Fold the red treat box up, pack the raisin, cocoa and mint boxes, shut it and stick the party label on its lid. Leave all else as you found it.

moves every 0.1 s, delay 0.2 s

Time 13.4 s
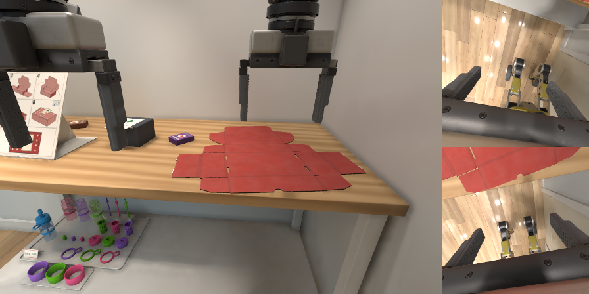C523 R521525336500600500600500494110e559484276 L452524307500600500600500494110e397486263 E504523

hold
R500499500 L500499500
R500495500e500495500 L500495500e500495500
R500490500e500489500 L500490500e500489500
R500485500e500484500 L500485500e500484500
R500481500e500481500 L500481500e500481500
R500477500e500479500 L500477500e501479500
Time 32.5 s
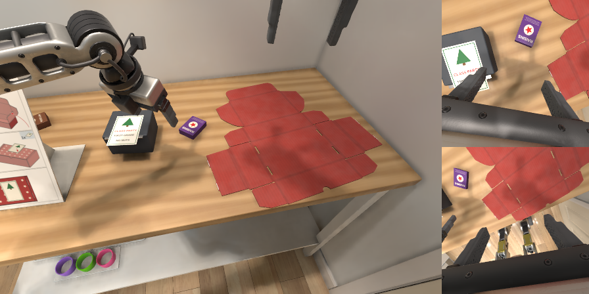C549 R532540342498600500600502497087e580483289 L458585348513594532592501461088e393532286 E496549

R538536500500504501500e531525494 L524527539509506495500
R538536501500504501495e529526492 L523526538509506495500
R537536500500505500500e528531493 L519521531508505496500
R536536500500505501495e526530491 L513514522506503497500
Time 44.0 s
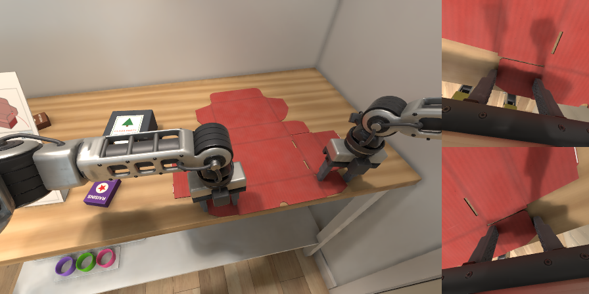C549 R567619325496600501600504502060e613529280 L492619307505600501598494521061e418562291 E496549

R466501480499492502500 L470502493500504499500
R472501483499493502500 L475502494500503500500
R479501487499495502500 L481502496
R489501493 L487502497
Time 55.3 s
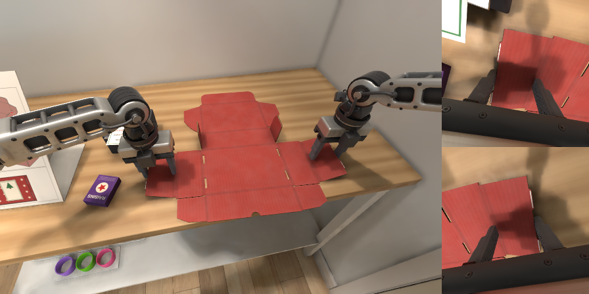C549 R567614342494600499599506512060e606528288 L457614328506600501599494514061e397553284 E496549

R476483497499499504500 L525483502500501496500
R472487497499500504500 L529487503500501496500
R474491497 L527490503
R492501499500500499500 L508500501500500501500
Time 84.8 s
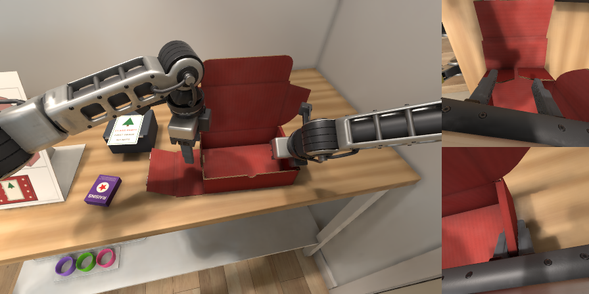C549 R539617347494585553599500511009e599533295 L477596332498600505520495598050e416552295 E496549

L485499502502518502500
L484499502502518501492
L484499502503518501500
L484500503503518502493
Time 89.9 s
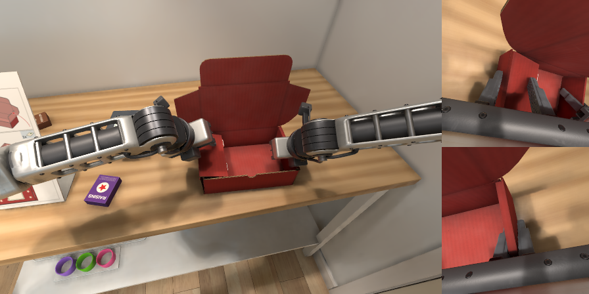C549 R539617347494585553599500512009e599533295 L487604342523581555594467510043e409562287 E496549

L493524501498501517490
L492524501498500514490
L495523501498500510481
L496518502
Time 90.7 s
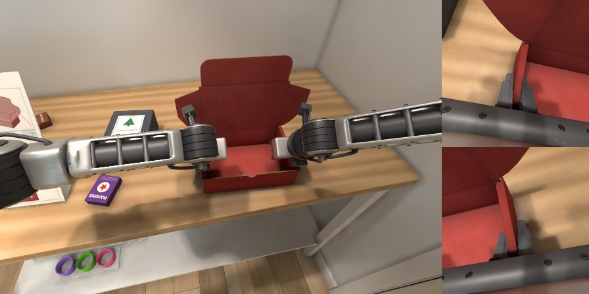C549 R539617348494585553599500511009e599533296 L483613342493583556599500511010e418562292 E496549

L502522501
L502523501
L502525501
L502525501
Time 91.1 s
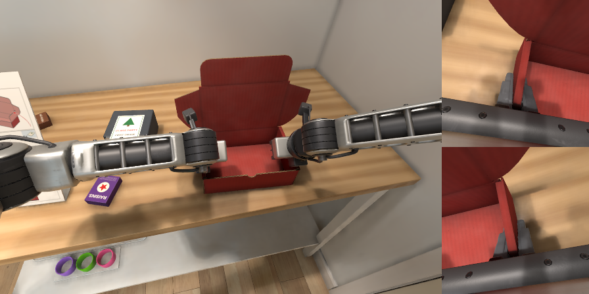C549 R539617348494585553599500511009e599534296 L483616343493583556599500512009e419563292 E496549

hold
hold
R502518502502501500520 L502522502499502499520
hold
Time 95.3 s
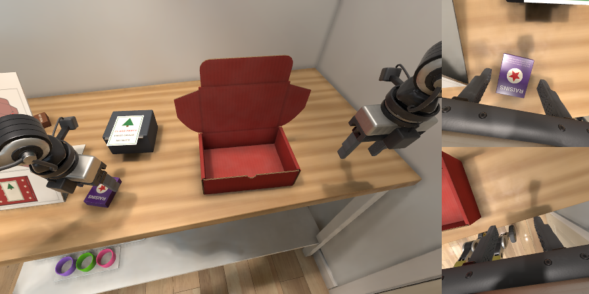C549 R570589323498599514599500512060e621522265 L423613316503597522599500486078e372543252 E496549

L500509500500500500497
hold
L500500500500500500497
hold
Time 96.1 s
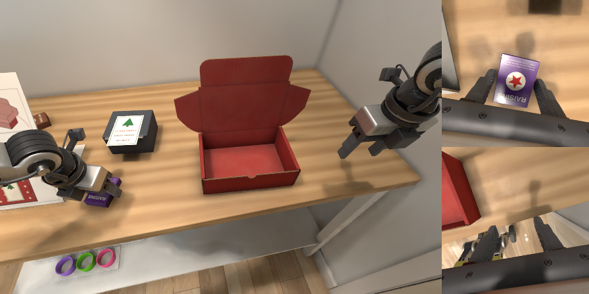C549 R570589323498599514599500512060e621522265 L423619316503598522599500486066e373546253 E496549

L500500500500500500497
hold
L500500500500500500497
hold
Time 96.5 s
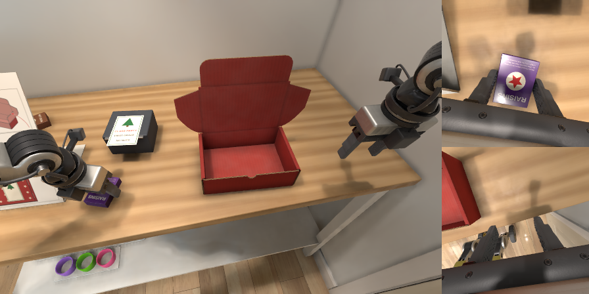C549 R570589323498599514599500512060e621522265 L423619316503598522599500486060e373546253 E496549

L500500500500500500497
hold
L500500500500500500497
hold
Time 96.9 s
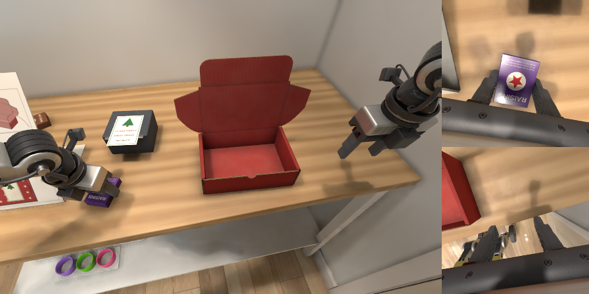C549 R570589323498599514599500512060e621522265 L423619316503598522599500486054e373546253 E496549

hold
hold
L500500500500500500497
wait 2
L501487500
L504473501
L515464505500498500500
L527462509500497500500
L536467513500497500500
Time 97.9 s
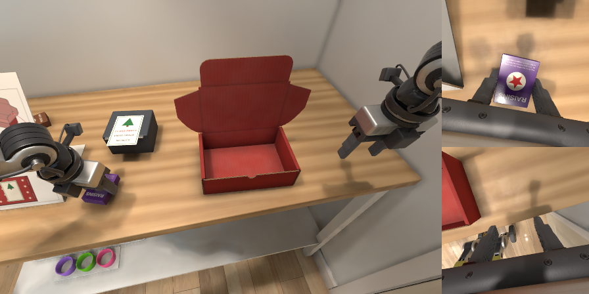C549 R570589323498599514599500512060e621522265 L424614316503597522599500486054e373544253 E496549

L542474515500496500500
L545477516500495500500
L545479516500496500500
L546482516500496500500
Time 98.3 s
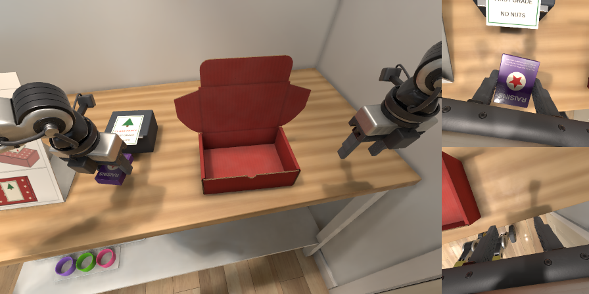C549 R570589323498599514599500512060e621522265 L441598322502597522600500493054e382545271 E496549

L547485517500495500500
L548492517501495500500
L549498517501495500500
L549503517500496500500
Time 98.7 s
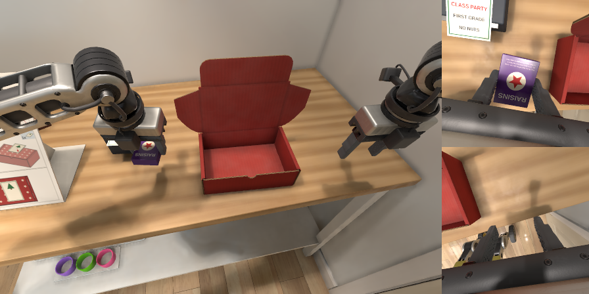C549 R570589323498599514599500512060e621522265 L461591329500598522600500500054e399546287 E496549

L549507517500496500500
L549509517501495499500
L547509516501495499500
L538507513500497500500
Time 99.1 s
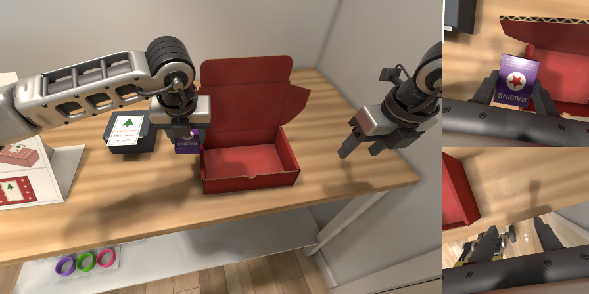C549 R570589323498599514599500512060e621522265 L479592336498598522600501506054e415546296 E496549

L527505510500498500500
L514502505
hold
L500500500501500499500
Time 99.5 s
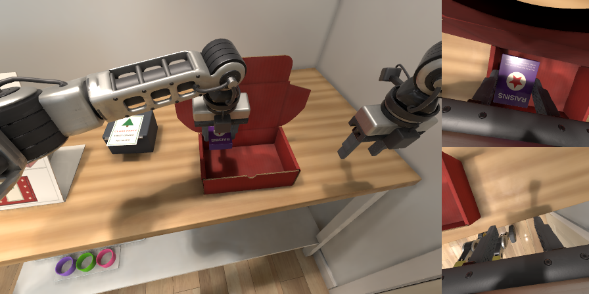C549 R570589323498599514599500512060e621522265 L497595342497598522599501512054e433546300 E496549

hold
hold
L500510498500500500490
L500521497
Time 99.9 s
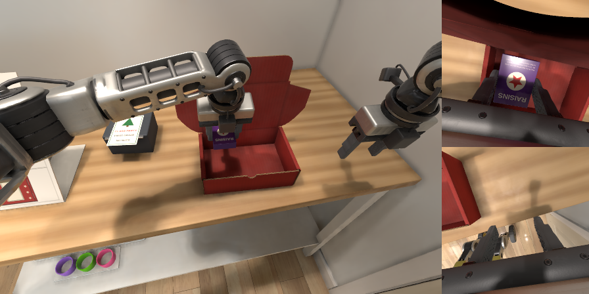C549 R570589323498599514599500512060e621522265 L497595342497597523599500512054e433547300 E496549

L500528498
L500531499
L501534499
L500533500
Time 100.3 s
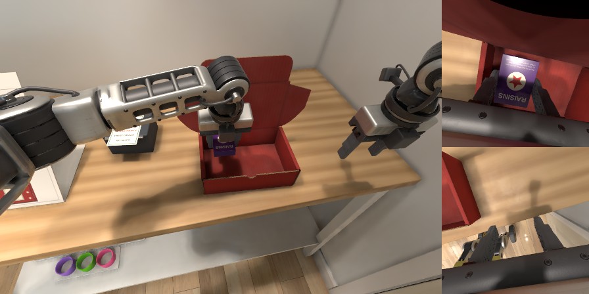C549 R570589323498599514599500512060e621522265 L497603341497597523599500512053e433550299 E496549

L500524500
L500515500500500500510
L500507500
hold
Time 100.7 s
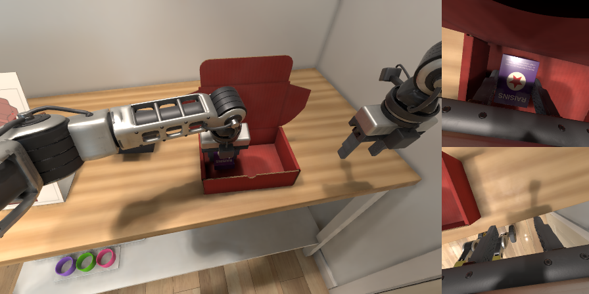C549 R570589323498599514599500512060e621522265 L497617341497597522599500512053e434556297 E496549

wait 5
L500499500
hold
hold
hold
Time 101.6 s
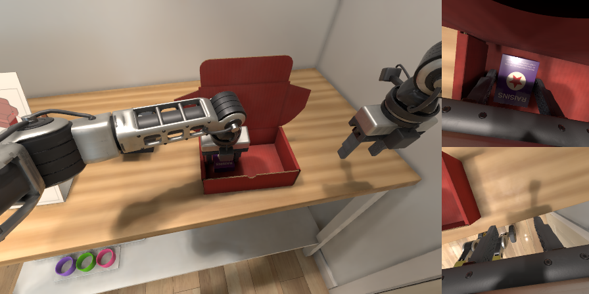C549 R570589323498599514599500512060e621522265 L497618341497597522599500512063e434556297 E496549

R490497497500497499500e496494507 L500486499
R478493494501493499500e494490511 L500471497
R467489492502490498500 L500459490
R461487490502489498500 L500454482500500500503e492485504
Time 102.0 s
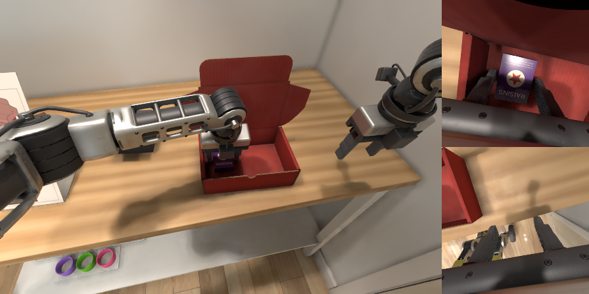C549 R567588322499599514599499515060e620521266 L497614341497597523599500512063e434555297 E496549

R459486489502488498500 L493455475500499500500
R458486489502488498500 L482460473499497500503
R458486489502487498500 L470464477499496499500
R459486489502488498500 L461466484499495499500
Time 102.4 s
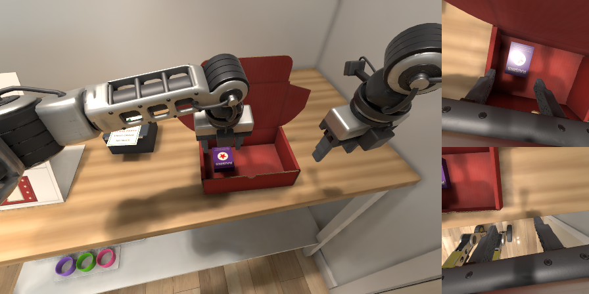C549 R550583318499598517595495532060e615516275 L495595332497597523599500513068e429549299 E496549

R467489491502490499500 L457467488499494499500e457476491
R476493494502493499500 L456468489499494499506e456470488
R488496497501496500500 L456469489499494499500e458472484
L455469489499494499500e458472479
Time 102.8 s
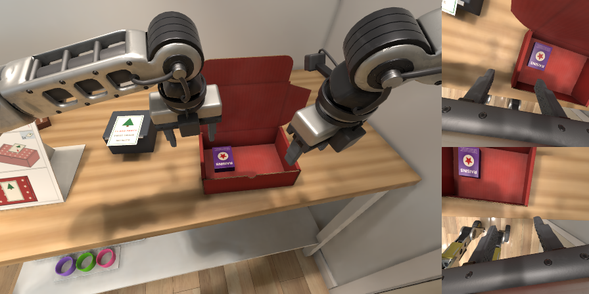C549 R534577313499598521588491547060e604509287 L476578325498597522598497521074e409538295 E496549

L455468489499494499500e461476476
L456468489499494498506e464483474
L455469489499494499500e467479470
L455468490500494499500e469477467
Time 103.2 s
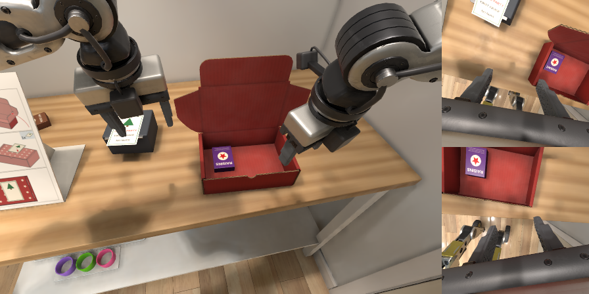C549 R533577313498598521587491548060e603508288 L457564319498598521595495530080e392528285 E496549

L456468489500494499500e472483466
L458469490499495499504
L465475492499496499500
L475482494500497499500
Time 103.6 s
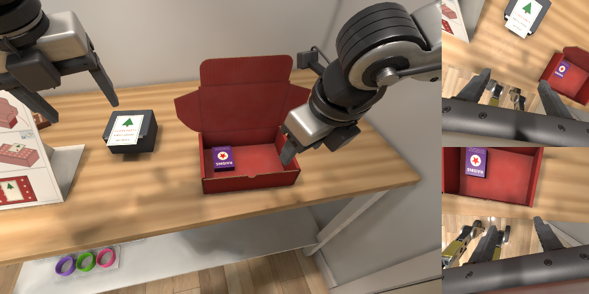C549 R533576313498598521587491548060e603508288 L440552315498598521593494537084e382522273 E496549

L487491497500498500500
hold
hold
hold
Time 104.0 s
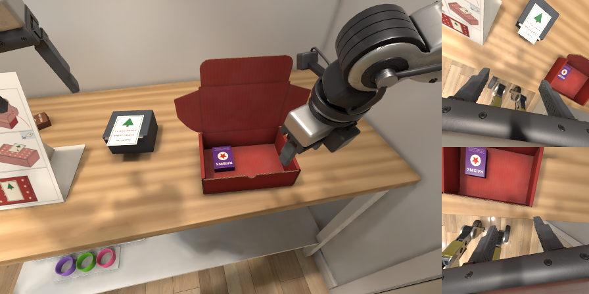C549 R533577313498598521587491548060e603508288 L431545313498598521591493541084e377520265 E496549

hold
hold
hold
R500499500
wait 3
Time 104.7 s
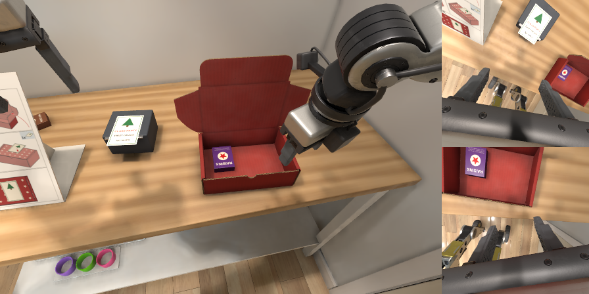C549 R533576313498598521587491548060e603508288 L431545313498598521591493541084e377520265 E496549

B500500501
B500500505
B500500511
B500500517
B500500523
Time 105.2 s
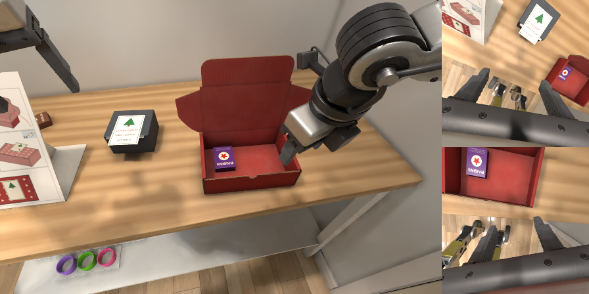C549 R533576313498598521587491548060e603508287 L431545313498598521591493541084e377520266 E496549

R499500500 B500500528
B500500533
L499500499 B500500539
B500500544
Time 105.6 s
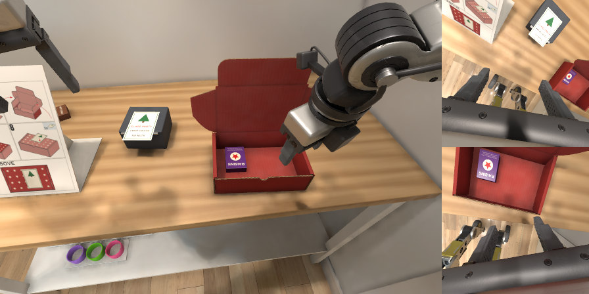C549 R533576313498598521587491548060e604508286 L431545313498598521591493541084e377520267 E496549

B500500549
B500500553
B500500558
R499500500 B500500562
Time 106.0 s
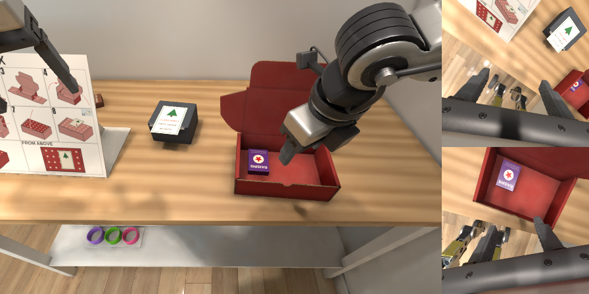C549 R533576313498598521587491548060e603508288 L431545313498598521591493541084e377520265 E496549

B500500566
L499500500 B500500569
B500500573
B500500576
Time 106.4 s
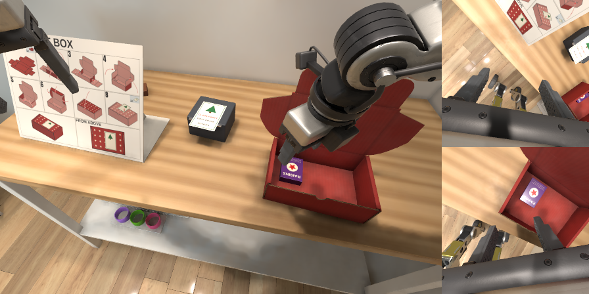C549 R532576313498598521587491548060e604508285 L431545313498598521591493541084e378520268 E496549

B500500578
B500500580
B500500582
B500500584
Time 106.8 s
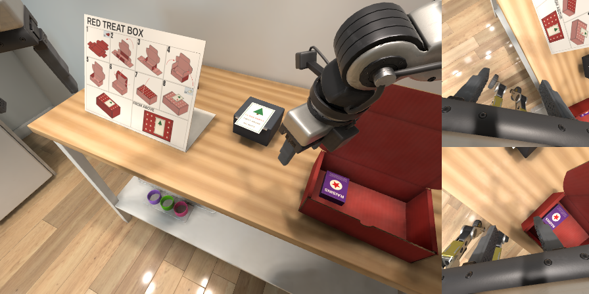C549 R532576313498598521587491548060e605508285 L431545313498598521591493541084e378520268 E496549

B500500585
B500500585
B500500585
B500500585
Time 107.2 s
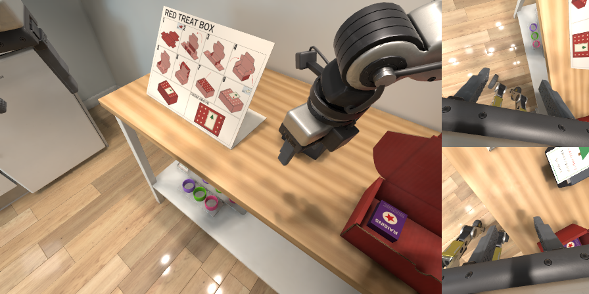C549 R532576313498598521587491548060e603508288 L431545313498598521591493541084e377520265 E496549

B500500585
B500500584
B500500582
B500500581
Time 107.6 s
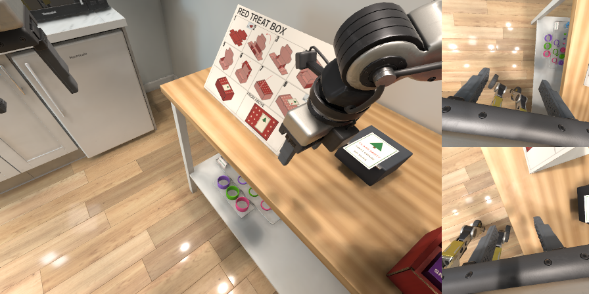C549 R532576313498598521587491548060e603508288 L431545313498598521591493541084e377520265 E496549

B500500579
B500500576
B500500573
B500500570
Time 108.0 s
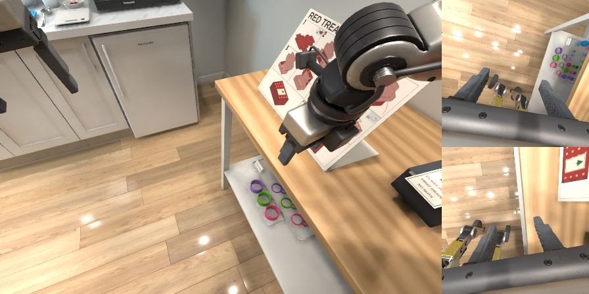C549 R532576313498598521587491548060e605508285 L431545313498598521591493541084e378520268 E496549

B500500567
B500500563
B500500559
B500500555
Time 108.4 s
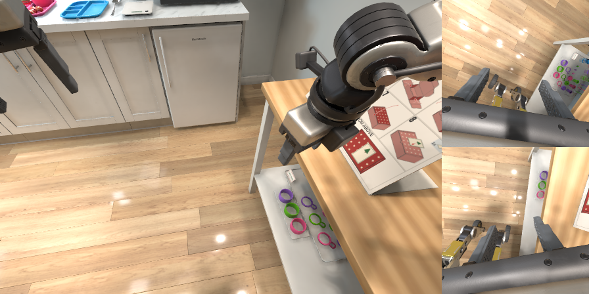C549 R532576313498598521587491548060e603508288 L431545313498598521591493541084e377520265 E496549

L501500500 B500500551
B500500545
R501500500 B500500540
B500500535
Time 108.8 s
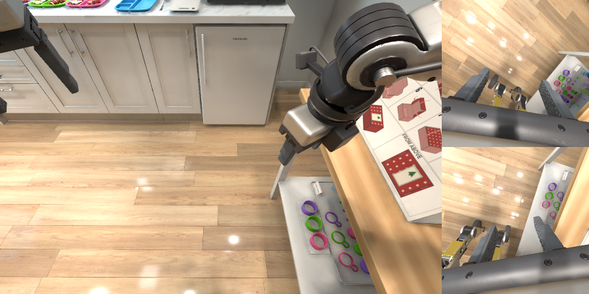C549 R532576313498598521587491548060e604508286 L431545313498598521591493541084e377520267 E496549

B500500530
B500500524
B500500518
R501500499 L501500501 B500500513
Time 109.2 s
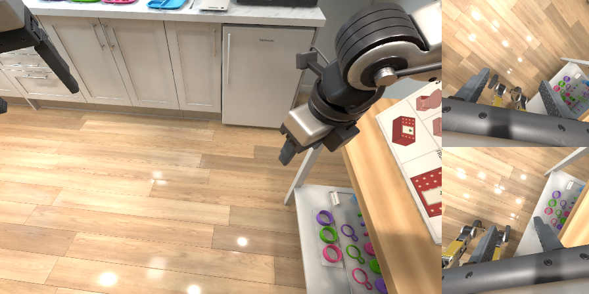C549 R533576313498598521587491548060e604508287 L431545313498598521591493541084e377520266 E496549

B500500507
hold
hold
hold
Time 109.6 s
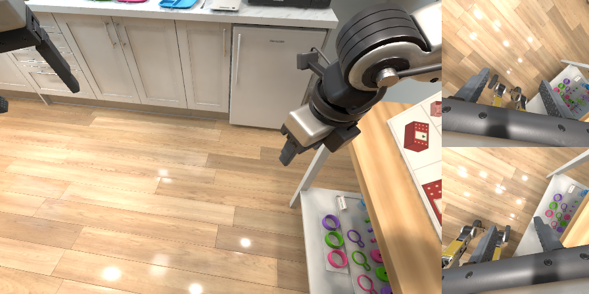C549 R533576313498598521587491548060e603508288 L431545313498598521591493541084e377520265 E496549

B502500500
B507500499
B512500497
B518500495
B523500493
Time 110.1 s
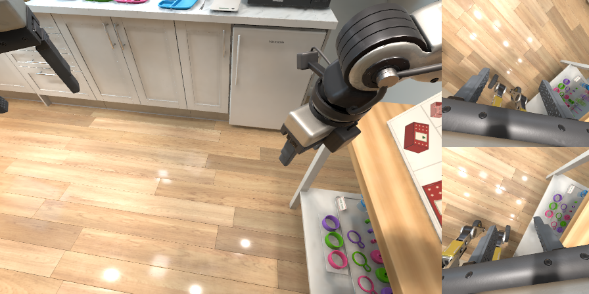C549 R533576313498598521587491548060e603508288 L431545313498598521591493541084e377520265 E496549

B528500492
B532500490
B537499489
B542499488
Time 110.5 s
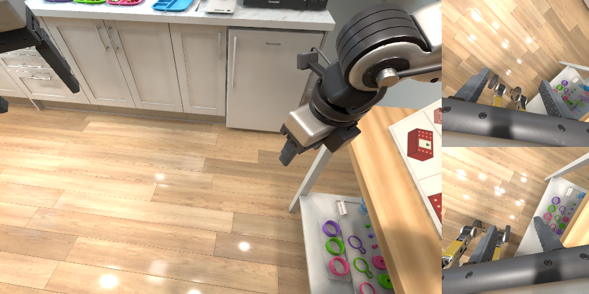C549 R533576313498598521587491548060e603508288 L431545313498598521591493541084e377520265 E496549

B546499487
B550500485
B554500484
B557499483
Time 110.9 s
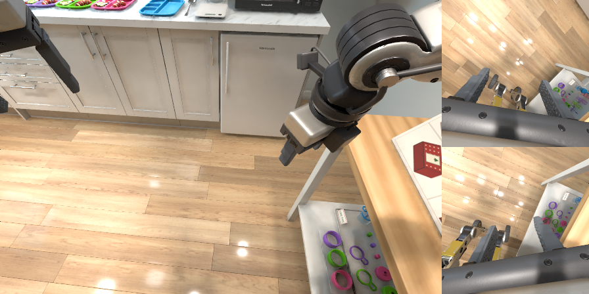C549 R533576313498598521587491548060e603508286 L431545313498598521591493541084e377520262 E496549

B560499482
B563499481
B566499481
B569498480
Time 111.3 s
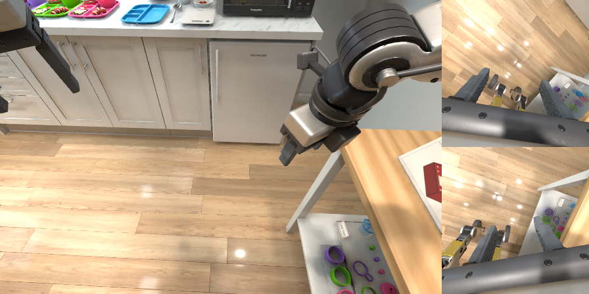C549 R533576313498598521587491548060e603508285 L431545313498598521591493541084e377520261 E496549

B571498479
L501500501 B572499479
B572499479
B573499479
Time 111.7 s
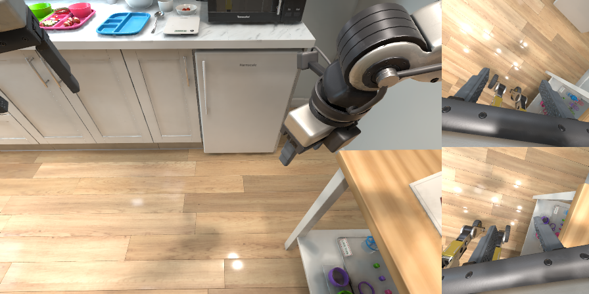C549 R533576313498598521587491548060e603508284 L431545313498598521591493541084e377520260 E496549

B574498478
B574498478
B574498478
B573499479
